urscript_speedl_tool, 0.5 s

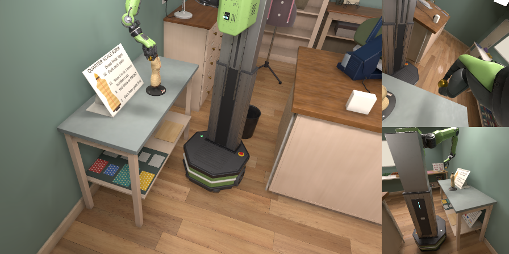R -178 708 1439, 8 100 -1, 90 -8 -42, 11, tips 16 28 124, 16 63 125, 7 45 62, -11 43 55. Base. Camera 1811, 4 64 77, 100 -6 0

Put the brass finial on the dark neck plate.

speedl(in_tool([0.000, 0.000, 0.000, 0.00, 0.00, 0.00]), a=5)
rq_move(255)
set_thumb([0.000, 0.000, 0.000])
set_index([0.000, 0.000, 0.000])
set_middle([0.000, 0.000, 0.000])
set_ring([0.000, 0.000, 0.000])
set_base([0.000, 0.000, -0.530])
